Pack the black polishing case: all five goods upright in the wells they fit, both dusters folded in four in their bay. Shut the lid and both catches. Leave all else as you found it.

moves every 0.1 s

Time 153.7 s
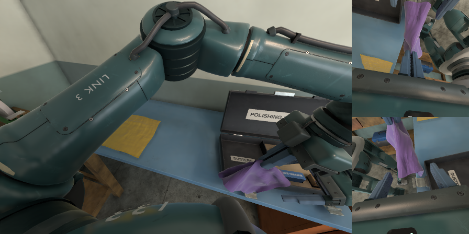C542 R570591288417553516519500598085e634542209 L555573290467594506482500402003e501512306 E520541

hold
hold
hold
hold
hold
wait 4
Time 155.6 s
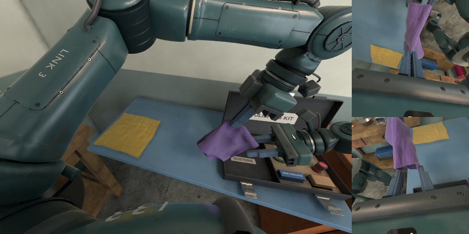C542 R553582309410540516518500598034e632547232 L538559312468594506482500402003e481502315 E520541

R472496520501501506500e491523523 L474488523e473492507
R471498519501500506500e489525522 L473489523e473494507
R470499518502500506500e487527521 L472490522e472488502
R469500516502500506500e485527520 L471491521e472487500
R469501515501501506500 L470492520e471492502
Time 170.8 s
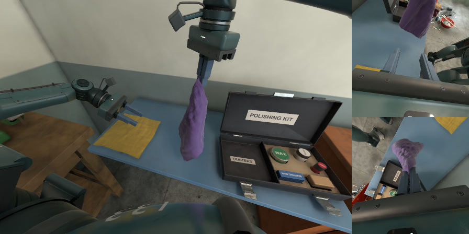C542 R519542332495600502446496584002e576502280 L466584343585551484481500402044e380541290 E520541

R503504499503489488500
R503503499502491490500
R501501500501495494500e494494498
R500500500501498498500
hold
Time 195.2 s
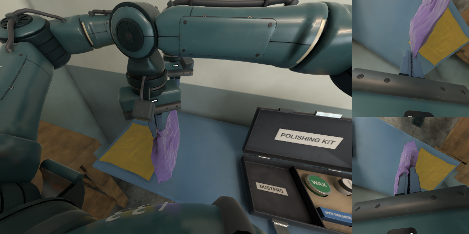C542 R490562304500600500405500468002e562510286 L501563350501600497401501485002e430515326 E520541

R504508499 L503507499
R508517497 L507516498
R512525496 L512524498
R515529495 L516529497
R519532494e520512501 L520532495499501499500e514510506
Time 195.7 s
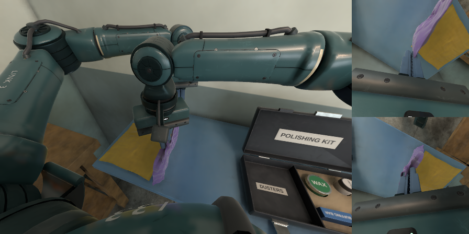C542 R495573302500600501405500468002e567515287 L507574349501600497401500485002e434519328 E520541

R523532494e523511499 L523532494499501498500e516510506
R526531494e525512498 L525530494499500497500e517512506
R527530493499499500500e525514498 L527530494500500496500e517514506
R527530493e525513497 L527530494500500496500e518515505
R527530493 L527530494499500496500e519517505
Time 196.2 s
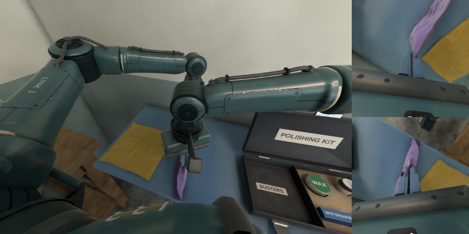C542 R509590298500600500405500468002e580521286 L520590346506600495401506485002e443526331 E520541

R527530493 L527530494499500496500e519517504
R527530493 L527530494499500496500e520516503
R527531493 L527530494499500496500
R528531494 L527530494499500496500
R528530494 L527530494500500496500
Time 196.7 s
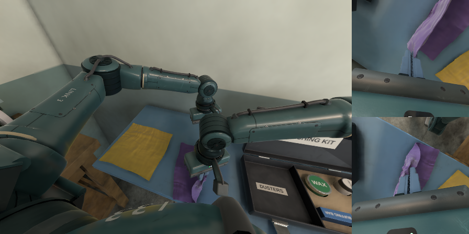C542 R523606295500600500405500468002e593529283 L535607342513599493402512485002e454535332 E520541

R527529493 L527529494500500496500
R526527493 L526527494500500496500
R524525494 L524524494499500496500
R522522495 L522521495499500497500e517512496
R521520495 L521519495500500497500
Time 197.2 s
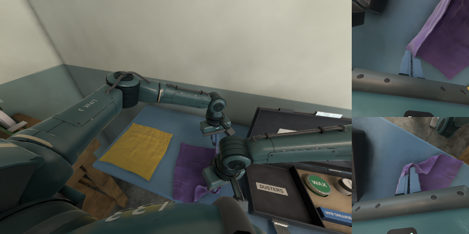C542 R536619292500600500405500468002e603536277 L548620339519598492403518485002e465545331 E520541

R521518495 L520518496500500497500
R520518495 L520518496499500496500
R518515496 L518515496
R514512497 L514511497500500498500
R508506498 L507506498
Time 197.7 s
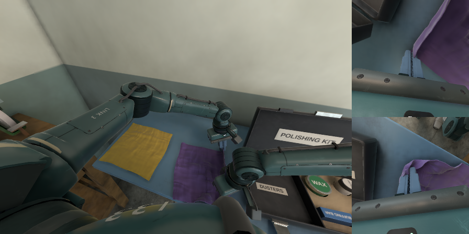C542 R545627290500600500405500468002e610540271 L556628337523597491404522485002e473552328 E520541

Re499498500 L502503500500500499500
R500500500 L500500500
hold
R500500500500500500534 L500499500500500500534
hold
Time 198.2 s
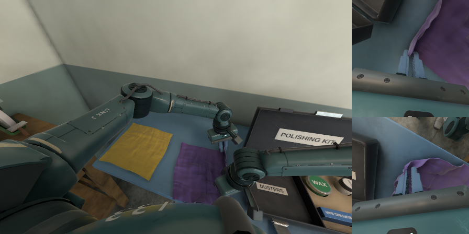C542 R545627289500600500405500468011e610540271 L557628337524597491404522485013e473552328 E520541

R499499500
hold
hold
hold
hold
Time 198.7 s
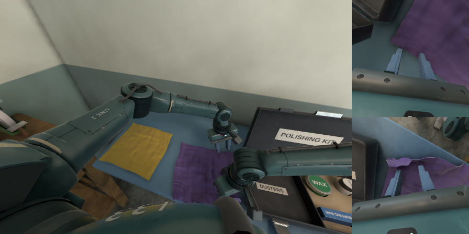C542 R545627289500600500405500468036e610540271 L557628337524597491404522485036e473552328 E520541

L500499500
R500498500 L500498500
R500490500 L500490500
R500481500 L499481500
R500471500 L499471500e495481503
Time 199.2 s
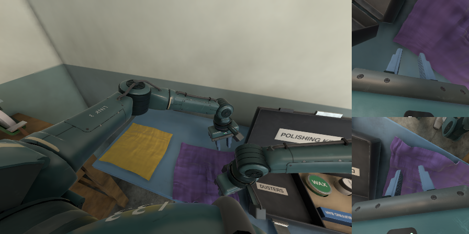C542 R545622289500600500405500468036e611537270 L556622337524597491404522485036e472550329 E520541

R500467500500502500500 L499467500500499500500e495477503
R498477500500508500500 L498476501500492501500
R497491501500515500500 L495491502500485501500
R495499501500519500500 L493499503500481502500
R494501501500519500500 L492501504500481502500
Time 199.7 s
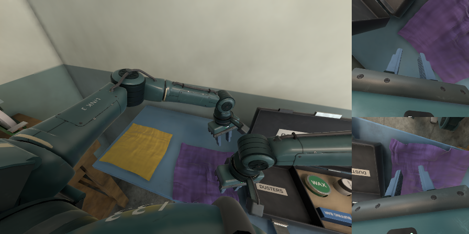C542 R544614290500600500401500490036e611533269 L554615338523597496409520464036e469543330 E520541

R493501501500519500500 L492501503500481502500
R493501501500519500500 L491502503500481502500
R493501501500519500500 L490502503500481502500
R493500501500519500500 L489501503500481502500e495492501
R493500501500519500500 L490501503500481502500e496491500
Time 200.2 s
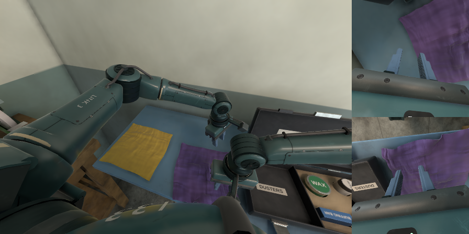C542 R540615290500600500403500525036e609535272 L549615340520598504426518435036e467540331 E520541

R492501501501519500500e493500506 L490501503500481501500e497493500
R493501501500519500500e493498506 L489502503499481502500
R492500501500519500500 L489500504499480502500
R492502500500519500500 L489503503499480502500
R493501501501519500500 L490502503499481501500
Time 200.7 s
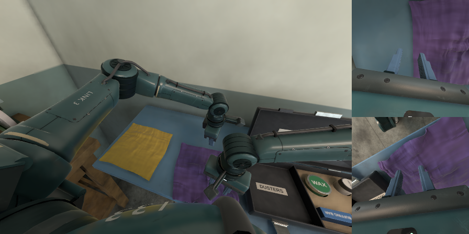C542 R536615291500600500418500557036e605535275 L544616342514598510454515413036e465537331 E520541

R492501501500519500500 L489501503499481501500
R492501501500519500500 L489501502499481501500
R492500501500519500500 L489501502499481501500
R492500501500519500500 L488501503498481502500e497495500
R492501501500519500500e493502505 L488501503498481502500
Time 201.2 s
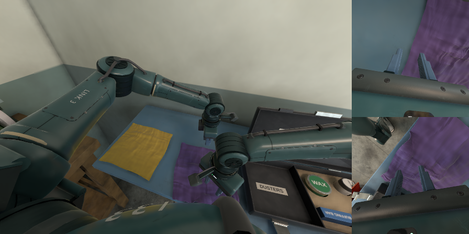C542 R532615291501600500443501582036e602537278 L537616343508599511487512402036e463535331 E520541

R492501501500519500500e493500505 L489501503499481501500
R492501501501519501500 L489501502499481501500
R492501501501518501500 L489501502498483501500
R495501501500512500500 L493501501499489500500
hold
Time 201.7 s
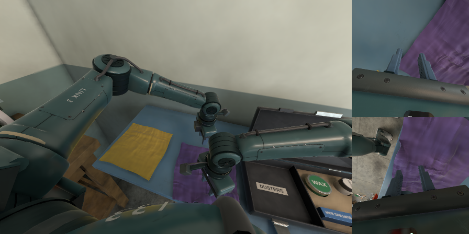C542 R528615292500600500468500595036e599538280 L533616344504599511514510402036e461535332 E520541

hold
hold
hold
R497500500500507500500 L495501501499492501500
R493500501500515500500 L491501502498484501500
R491501501500519500500 L488501503498481500500
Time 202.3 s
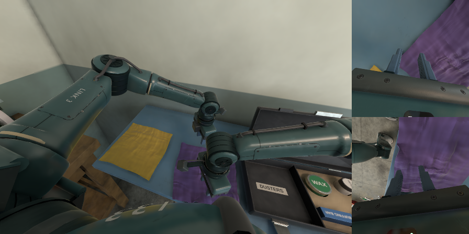C542 R527615292500600500482500598036e598538281 L530617345502599510529509405036e460535332 E520541

R491501501500520500500 L488501503498481500500
R491501501500519500500 L488501502498481500500
R491501501500519500500 L489501502498481500500e493496500
R491501501501519500500e493502505 L489501502498481500500
R492501501501519500500e493500504 L489501502498481500500
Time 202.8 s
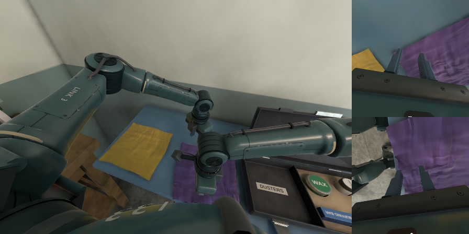C542 R522616293500600500517500599036e594541283 L524617346499600507560506420036e456534332 E520541

R492501501500519501500e493501504 L488501502499481500500
R491501501500519501500 L488501502498481500500
R491500501500519500500 L488500502498481500500
R491501501500519500500 L488501502498481499500
R491502501500519500500 L488502502499481499500
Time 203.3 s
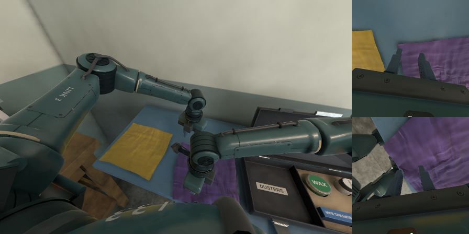C542 R517616293500600500550500586036e590542285 L518618347498600503584503446036e451534332 E520541

R492501501500519500500 L489501503499481499500
R492501501500519500500 L488501503499481499500
R491501501500519500500 L488501503498481499500
R491501501500519500500 L489501502498484499500
R491501501501519500500 L491500502499487499500
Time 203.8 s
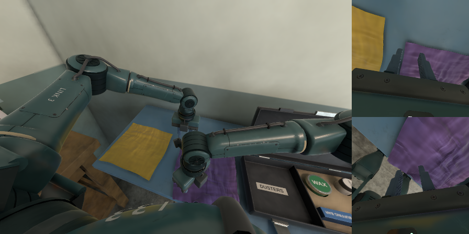C542 R513617294500600500577500563036e586544287 L512618348500600500597500476036e445535332 E520541

R491501501501519500500e492502503 L495500501500492500500
R491501501500519501500e491500503 L498500501500497500500
R491501501500519501500e492502503 Le500496500
R491501502500519500500
R491501501500519500500
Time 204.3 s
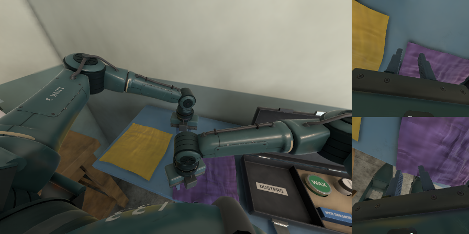C542 R508618294500600500595500532036e581546288 L511618349500600500598500481036e443534332 E520541

R491502501500519500500
R491501501500519500500
R490501501500519500500
R490501501501519500500
R490501502501519500500
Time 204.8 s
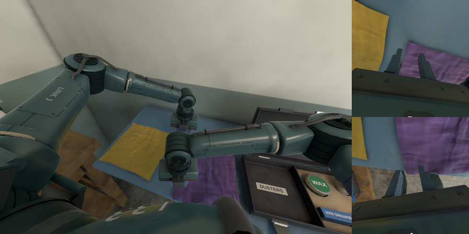C542 R503618295500600500600500497036e576549290 L511619349500600500598500481036e444534332 E520541

R491501501500517501500
R493501501500514501500e495501501
R496501500500508500500e496499501
R498500500e497498501
hold
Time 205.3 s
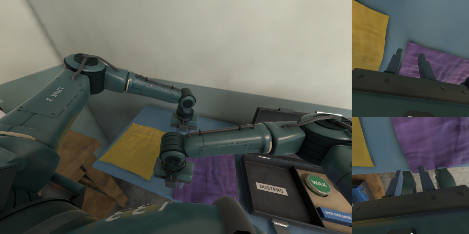C542 R500619295500600500598500481036e574549290 L511619349500600500598500481036e444534332 E520541

hold
R501507499500499500500 L499507499
R501514497500499499500 L499515497500499499500
R502521496500498498500 L498523496499498498500
R502524495500497498500 L498526496499498498500
